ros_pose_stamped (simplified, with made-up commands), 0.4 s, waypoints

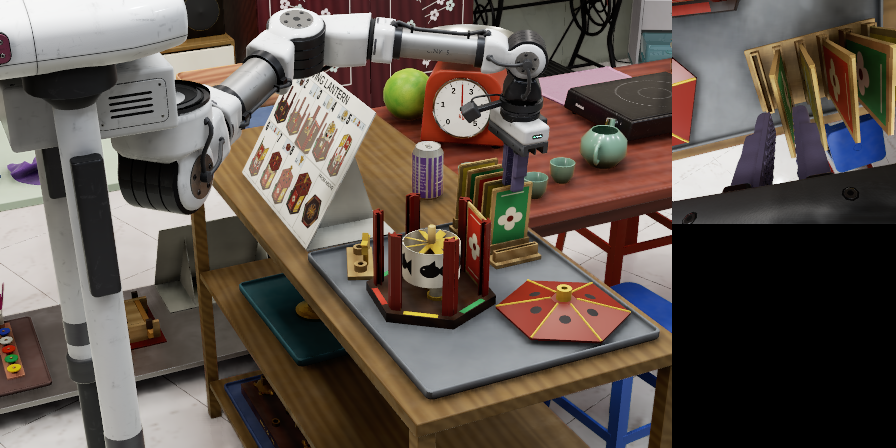R 846 110 150, 0 8 -100, -1 100 8, 16. Base. Camera -50 -1342 894, 33 84 -44, 93 -38 -2
pose: {position: {x: 0.8460, y: 0.1100, z: 0.1502}, orientation: {x: 0.004, y: -0.999, z: -0.039, w: 0.001}}
gripper: {position: 0.0163}
base: {forward: 0.0000, left: 0.0000, turn_left: 0.000}

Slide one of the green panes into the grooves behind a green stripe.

pose: {position: {x: 0.8468, y: 0.1114, z: 0.1271}, orientation: {x: 0.004, y: -0.999, z: -0.039, w: 0.001}}
base: {forward: 0.0001, left: 0.0000, turn_left: 0.000}
